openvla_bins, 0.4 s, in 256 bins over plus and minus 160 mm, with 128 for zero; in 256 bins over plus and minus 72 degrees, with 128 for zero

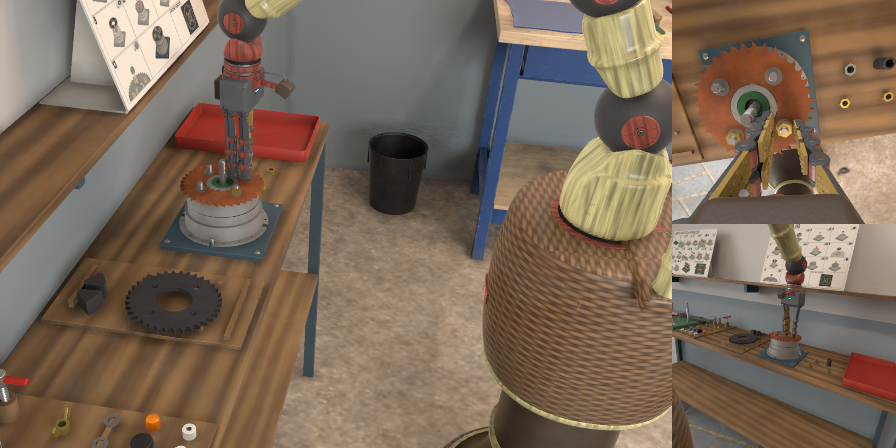R -172 -111 1402, -6 83 55, 26 -51 82, 24. Base. Camera 800, 6 -84 -54

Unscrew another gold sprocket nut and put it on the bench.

129 128 128 123 200 174 46 128 128 128
